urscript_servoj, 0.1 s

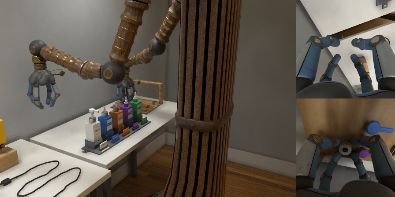R joints 4 27 25 48 -16 -71 -78, 673 -442 33, 0 -8 -100, 55 83 -7, 45, tips 0 -33 178, 33 0 179, 1 32 179, -33 0 179. L joints 31 13 -22 95 5 -107 17, 614 363 235, 0 0 -100, -91 -43 0, 50, tips 0 35 178, 34 0 179, 0 -35 179, -35 0 179. Torso joints 643. Base. Camera -548 1271 698, 49 -82 -30, -86 -52 0
servoj([0.0724, 0.4682, 0.4344, 0.8332, -0.2796, -1.2305, -1.3623]) # right
rq_move(196) # right
set_thumb([0.000, -0.033, 0.178]) # right
set_index([0.033, 0.000, 0.179]) # right
set_middle([0.001, 0.032, 0.179]) # right
set_ring([-0.033, 0.000, 0.179]) # right
servoj([0.5448, 0.2322, -0.3789, 1.6634, 0.0949, -1.8743, 0.2930]) # left
rq_move(190) # left
set_thumb([0.000, 0.035, 0.178]) # left
set_index([0.034, 0.000, 0.179]) # left
set_middle([0.000, -0.035, 0.179]) # left
set_ring([-0.035, 0.000, 0.179]) # left
set_torso([0.643])
set_base([0.000, 0.000, 0.0000])

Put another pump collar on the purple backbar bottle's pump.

servoj([0.0721, 0.4678, 0.4342, 0.8325, -0.2805, -1.2289, -1.3611]) # right
rq_move(203) # right
set_thumb([0.000, -0.029, 0.178]) # right
set_index([0.028, 0.000, 0.179]) # right
set_middle([0.000, 0.027, 0.179]) # right
set_ring([-0.028, 0.000, 0.179]) # right
rq_move(189) # left
set_index([0.035, 0.000, 0.178]) # left
set_middle([0.000, -0.035, 0.178]) # left
set_ring([-0.035, 0.000, 0.178]) # left
set_base([0.000, 0.000, -0.0001])
